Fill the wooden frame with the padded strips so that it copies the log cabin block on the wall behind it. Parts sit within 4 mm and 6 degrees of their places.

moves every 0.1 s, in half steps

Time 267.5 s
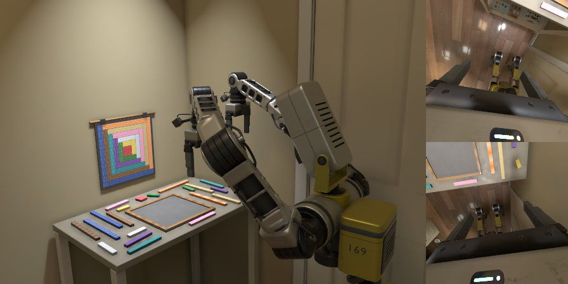C512 R523575616500600500562500579110e567555571 L489580516500600500562500579110e502548448

hold
R500498500 L500496500
R500490500e500488500 L500488500e500488500
R500478500e499476498 L500478500e500476500
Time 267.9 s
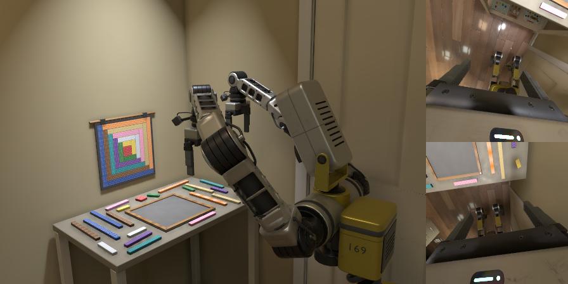C512 R523574616500600500562500579110e567554571 L489579516500600500562500579110e502547449

R500466500e499464498 L500468500e499466498
R500458500e499462503 L500460500e500460500
R500450500e504460511 L500452500e501458502
R500448500e509458514 L500448500e501456504
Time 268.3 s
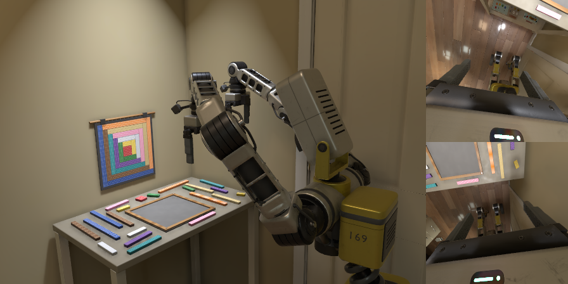C512 R523564616500600500562500579110e567546572 L489569516500600500562500579110e503539449

R500452500e507454506 L500450500e501456502
R500456500e500456500 L500456500e500456500
R500456500e502456499 L500456500e500456500
R500454500e500456500 L500456500e500456500
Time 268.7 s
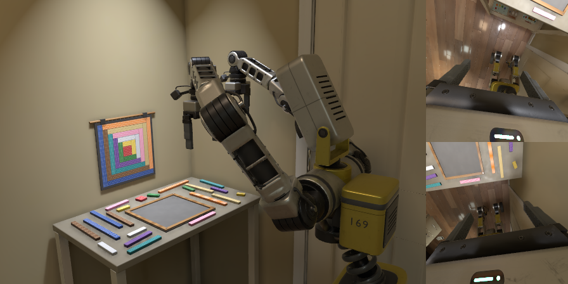C512 R523555616500600500562500579110e568536573 L489560516500600500562500579110e503529449

R500456500e500456500 L500456500e500456500
R498456501e500458500 L500458500e500456500
R498458501e499458498 L500458500e500456500
R500454500e502456499 L500456500e500456500
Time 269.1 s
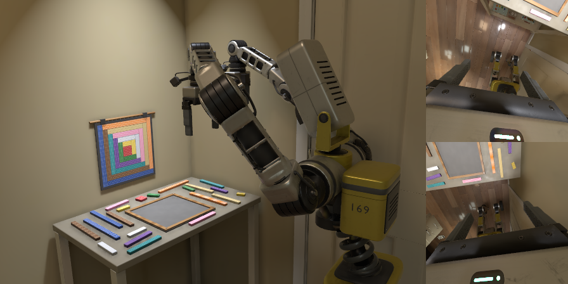C512 R522544616500600500562500579110e568526573 L489549516500600500562500579110e503519449

R500456500e500456500 L500456500e500456500
R500456500e500456500 L500456500e500456500
R500458500e499458498 L500458500e500456500
R500456500e500456500 L500456500e502458499
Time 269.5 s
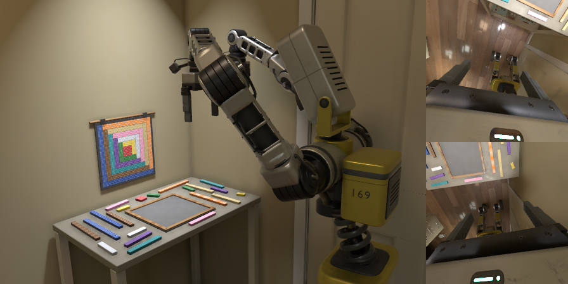C512 R523535616500600500562500579110e568516573 L489540516500600500562500579110e503510449

R500456500e500456500 L500456500e500456500
R500456500e499458498 L500458500e500456500
R500464500e492458490 L500464500e499458498
R500474500e493462486 L500474500e499464496
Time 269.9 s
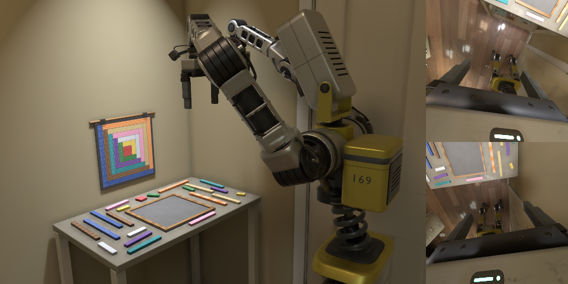C512 R523526616500600500562500578110e567507572 L489531516500600500562500579110e503500449

R500486500e497476492 L500486500e499480496
hold
L500498500
R500498500
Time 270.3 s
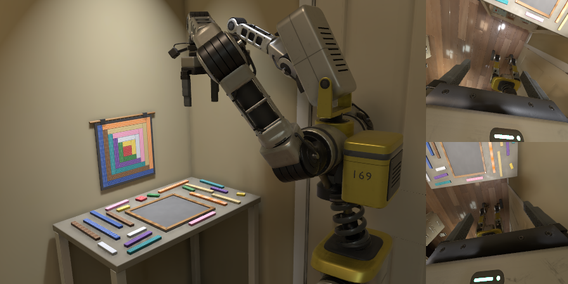C512 R523525616500600500562500579110e567504570 L489530516500600500562500579110e502498448

hold
hold
B501500502
B505500509
B510500519
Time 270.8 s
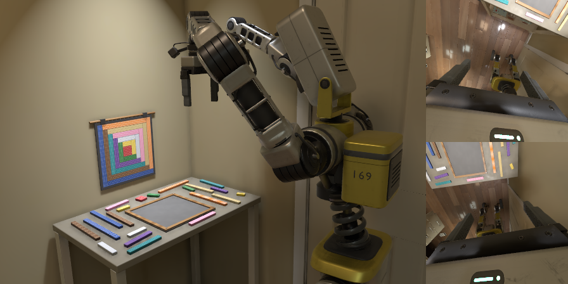C512 R521524615500600500561500579110e566504571 L489530515500600500561500579110e502498448

B517500531
R496500500 B523501543
R496500500 B528502553
R496502500 L497500497 B532502560
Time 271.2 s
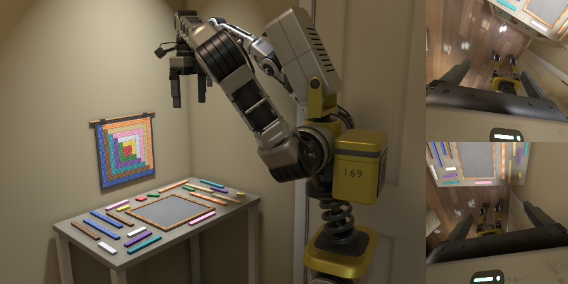C512 R499524612500600500551500586110e549504573 L480530508500600500551500586110e501498443

R497500499 B536502567
R497500499 B539502573
B540503576
B541503577
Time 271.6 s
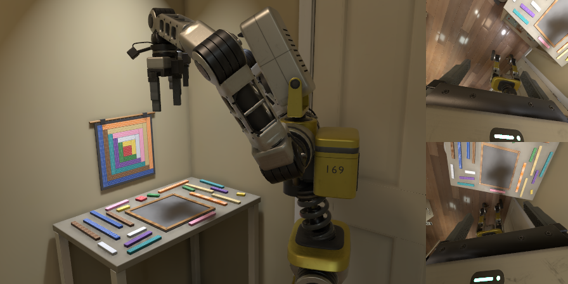C512 R467525601500600500534500594110e519504572 L467530495500600500534500594110e501498434

B541503578
B540503576
B538503572
B535502566
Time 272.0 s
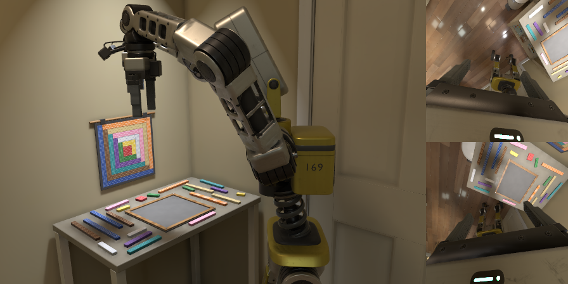C512 R427525576500600500509500600110e489504563 L454530474500600500509500600110e502498425

B531502559
R503498501 B527501551
B522501541
L501500502 B516500531
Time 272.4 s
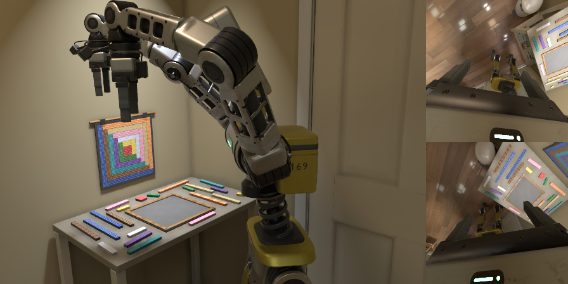C512 R406525556500600500493500600110e470504553 L449530460500600500493500600110e505498419

R503500503 B510500519
B504500508
R501498504 L501498504 B500500507
B499500517
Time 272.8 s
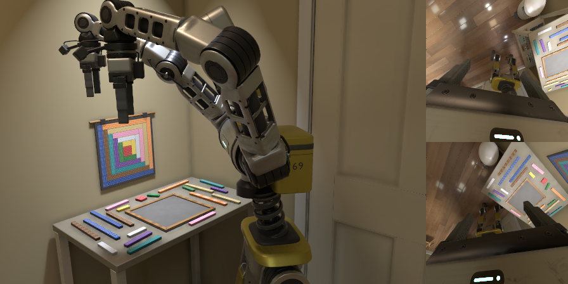C512 R402524551500600500489500599110e466504550 L449530456500600500489500599110e506498418

L502500499 B500500530
B501500542
R500500496 B501500552
R501500497 B500500561
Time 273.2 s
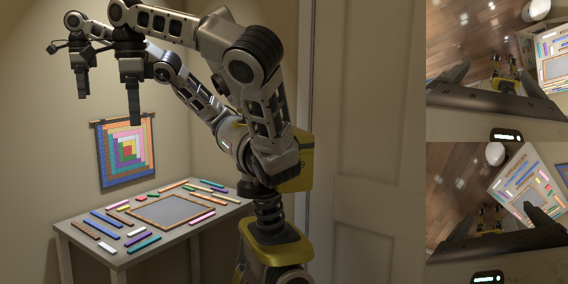C512 R398525535500600500477500597110e461504542 L456530447500600500477500597110e517498415

L501500497 B500500568
B500500573
R499500498 B500500576
B500500577
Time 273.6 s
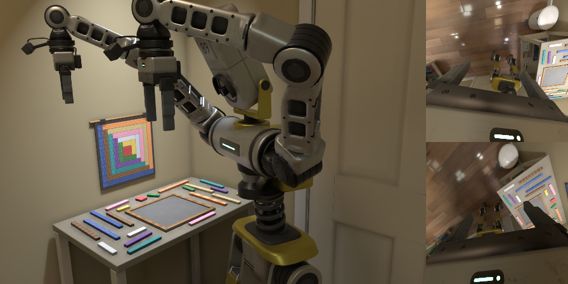C512 R397525509500600500459500591110e457504526 L470530433500600500459500591110e539498414

B500500575
B500500572
B500500566
B500500558
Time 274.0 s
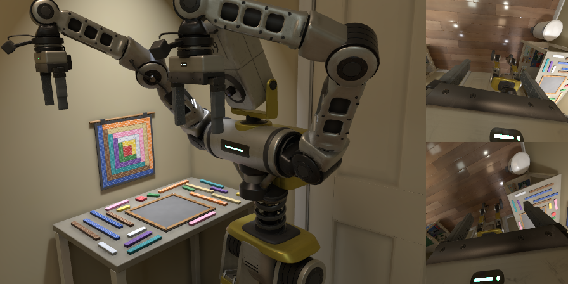C512 R402525475500600500438500578110e456504509 L492530420500600500438500578110e560498417

B500500549
R499500503 L499498503 B500500538
B500500526
B500500514
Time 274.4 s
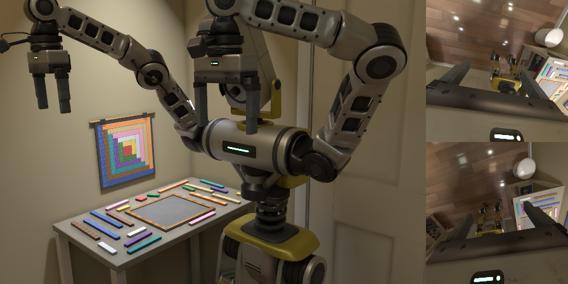C512 R407525461500600500429500571110e457504499 L503530416500600500429500571110e571498421

R497500503 L496500501
hold
hold
hold
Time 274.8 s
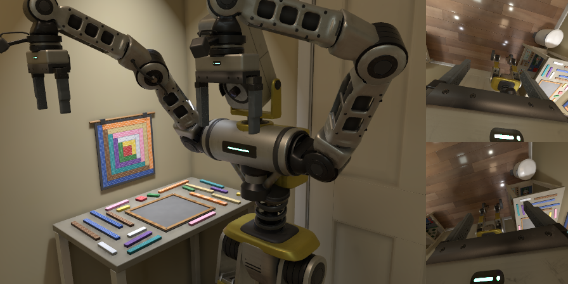C512 R407525459500600500428500570110e457504499 L503530416500600500428500570110e572498422

R502500499
hold
hold
R500514523500500500460
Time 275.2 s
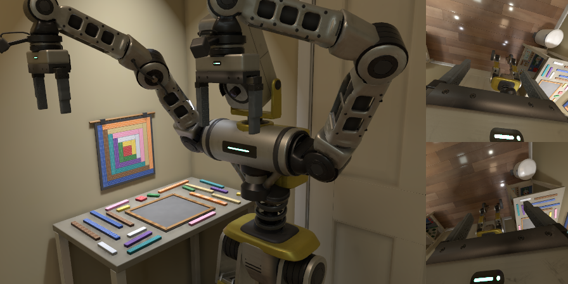C512 R407524459500600500428500570110e457504499 L503530416500600500428500570110e572498422

R502528551500498500460e569474496
R504538575500498500460e580480492
R503546588500498500469
R503556601500498500500
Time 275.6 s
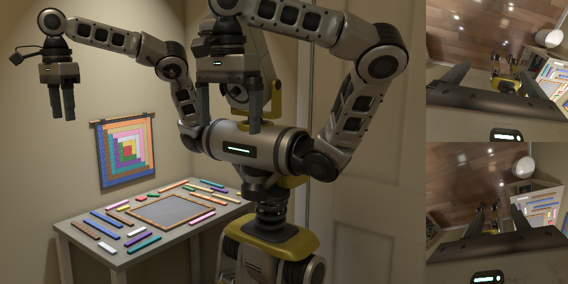C512 R408531471500600500428500569056e472499499 L504530416500600500428500570110e572498422

R503562612
R504566616502498499500
R504570616502496499500
R504572616
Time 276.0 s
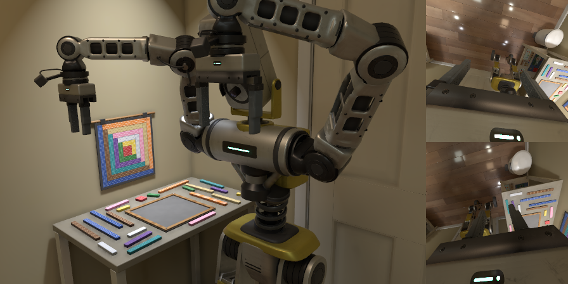C512 R409547498500600499426500567049e481496502 L504530416500600500428500570110e572498422

R504572616502498499500e497500499
R504570614502496499500e485502499
R503570612e471496509
R504572614502498499500e458496513
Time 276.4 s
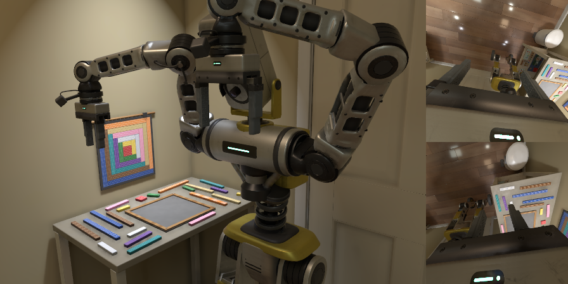C512 R409562523500600499425500566049e478495504 L504530416500600500428500570110e572498422

R504572616502498499500e444502510
R504572614502496499500e429510511
R504572614e417514518
R502572614500498500500e410514533
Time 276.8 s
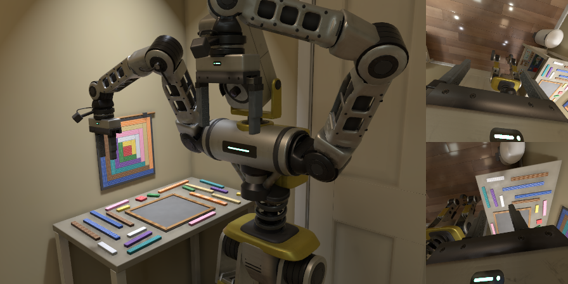C512 R410576545500600499423501564049e463496507 L504530416500600500428500570110e572498422

R502572616500498500500
R502572616503498501500e413512575
R502572614503498501500e415520581
R502572614502496499500
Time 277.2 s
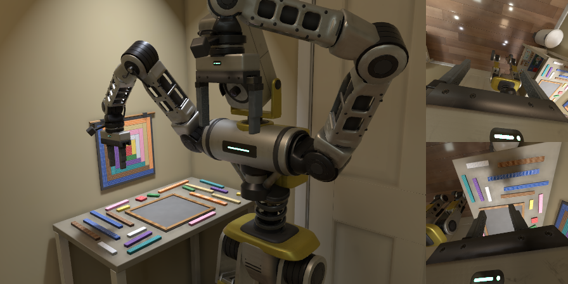C512 R411593573500600499422500562049e444498522 L504530416500600500428500570110e572498422

R501572617
R501572617501498502500
R502572614501498502500e446550607
R502572614502498499500e452564601
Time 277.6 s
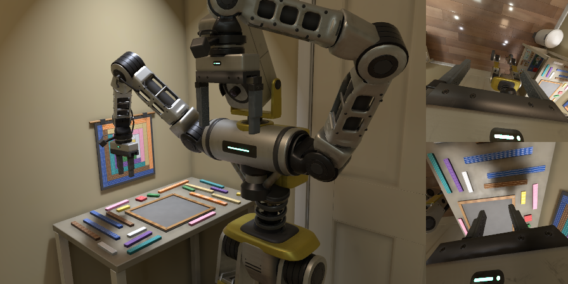C512 R412607594500600499421500561049e431506547 L503530416500600500428500570110e572498422

R500574615502496499500e464568605
R500574615
R502574614501498502500
R502576614501498502500
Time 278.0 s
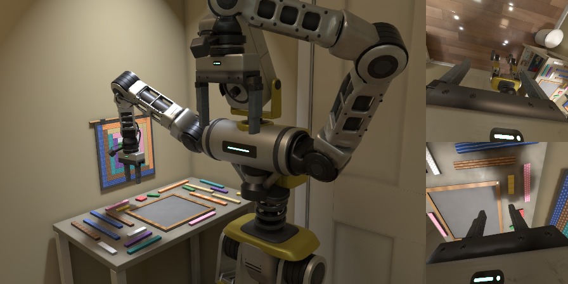C512 R413625622501600499419501559049e425522569 L503530416500600500428500570110e572498422

R499576613501498502500
R498572605501498502500e504606575
R500564592503498501500
R500546568503498501500
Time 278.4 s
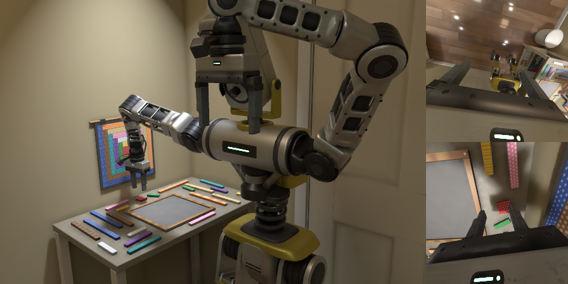C512 R413640644501600500418501557049e426544586 L503530416500600500428500570110e572498422

R499524537
R497508514
R498502505
hold
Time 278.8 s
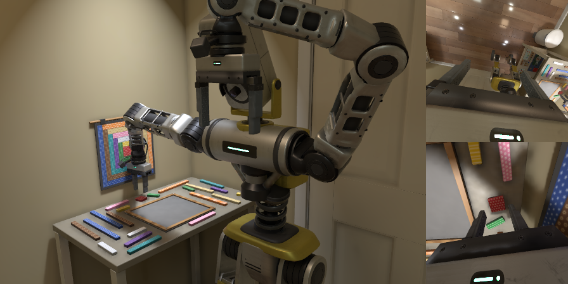C512 R413643649500600500418500557049e428549590 L503530416500600500428500570110e572498422

hold
hold
hold
R497520499
R497538499
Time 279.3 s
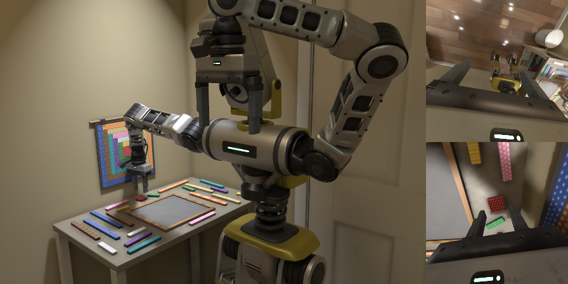C512 R413645649500600500418500557049e428550590 L504530416500600500428500570110e572498422

R498540501
R498532501
R500522500
R499512498
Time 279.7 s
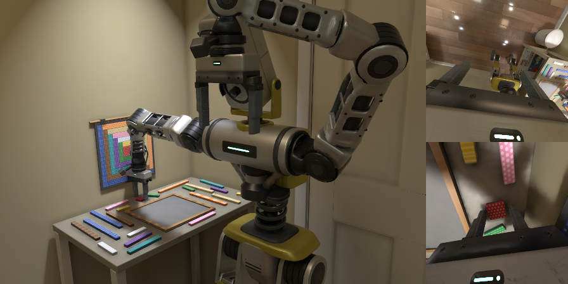C512 R413652649500600500418500557049e430555593 L503530416500600500428500570110e572498422

R500504500
R500502500
R500502500500500500460
R500500500500500500460
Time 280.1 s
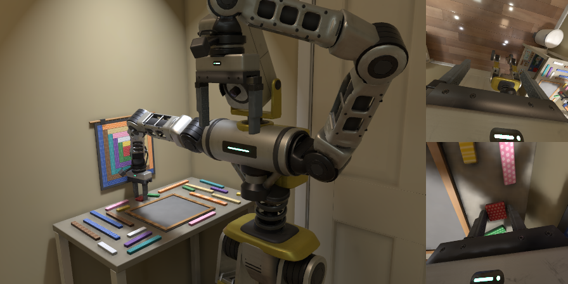C512 R413653649500600500418500557038e430556593 L503530416500600500428500570110e572498422

R500500500500500500490
R500500500500500500490
R500500500500500500490
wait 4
R500480500
R501460497500504500500
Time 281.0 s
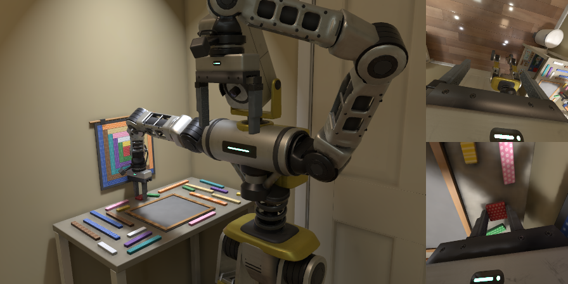C512 R413651649500600500418500557038e430554592 L503530416500600500428500570110e572498422

R514462486500520500500
R530478472500540500500
R546488457499564498500
R558492444497580499500
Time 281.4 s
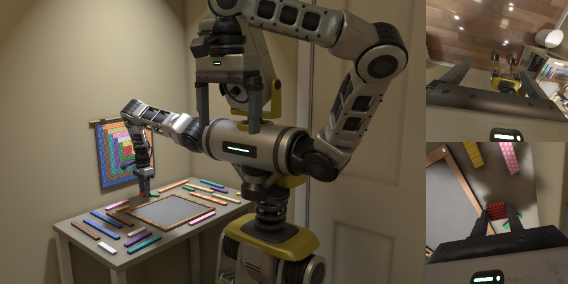C512 R420645642500600500444500583038e426546587 L503530416500600500428500570110e572498422

R564494436498586501500
R566496437500586500500
R564500438499586498500
R564502438499586498500e501470485
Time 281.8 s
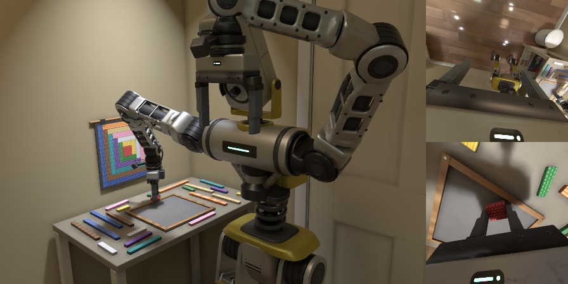C512 R433645630500600500498500600038e424538580 L503530416500600500428500570110e572498422

R564502438499586498500
R564504438498584501500
R555510448498574501500
R544512458500558500500
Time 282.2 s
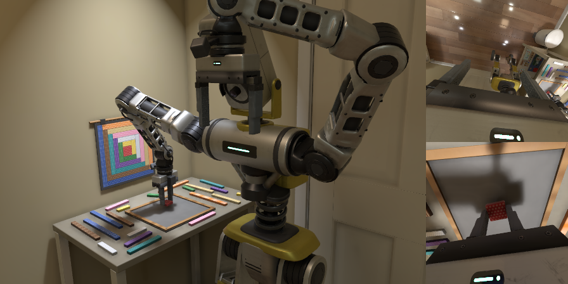C512 R446646617499600500557500582038e425533579 L504530416500600500428500570110e572498422

R527510475499534498500
R512504487499514498500
hold
R500500500
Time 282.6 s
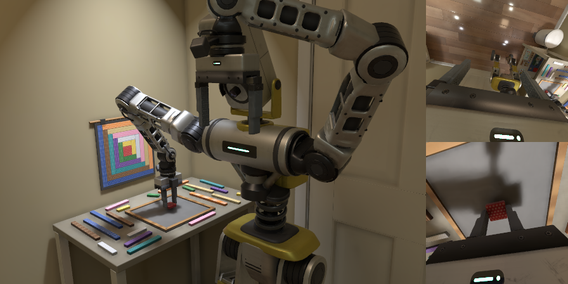C512 R450647613501600500569500572038e425533579 L503530416500600500428500570110e572498422

hold
hold
hold
R500512500
R499524498
